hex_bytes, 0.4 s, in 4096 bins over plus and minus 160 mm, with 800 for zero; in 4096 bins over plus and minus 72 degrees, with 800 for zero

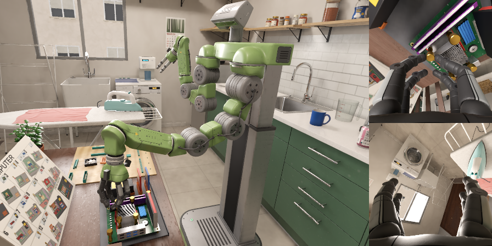R -128 150 1650, -45 62 64, -54 39 -75, 126, tips 18 -74 147, 18 74 147, -18 74 147, -18 -74 147. L -231 543 644, -5 98 -17, 93 -2 -37, 15, tips 18 15 147, 18 -16 147, -18 -13 147, -18 13 147. Base. Camera 1381, 1 34 94, 100 -4 0

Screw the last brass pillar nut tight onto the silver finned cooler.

8008008008008008000008008008008008008008008008008008008008247997F689E7EDB7EFFF8007887D28008B77B880086F7BE8007827BF800800800
